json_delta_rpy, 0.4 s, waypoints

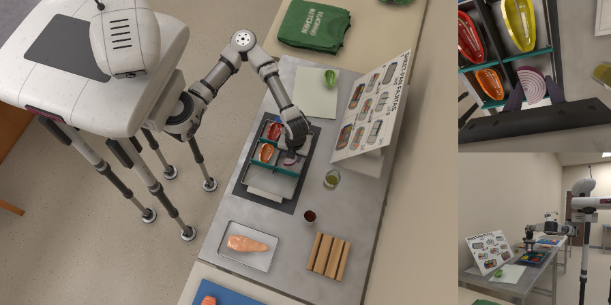R 627 102 67, 0 0 -100, 100 1 0, 43. Base. Camera 722 -508 1361, -23 38 -90, 93 37 -8

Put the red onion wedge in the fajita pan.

{"arm": {"position": {"x": -1.1, "y": 1.9, "z": -39.3}, "rotation": {"roll": -0.1, "pitch": 0.0, "yaw": -0.5}, "grip": 0.36}, "base": {"forward": -0.1, "left": 0.2, "turn_left": 0.0}}
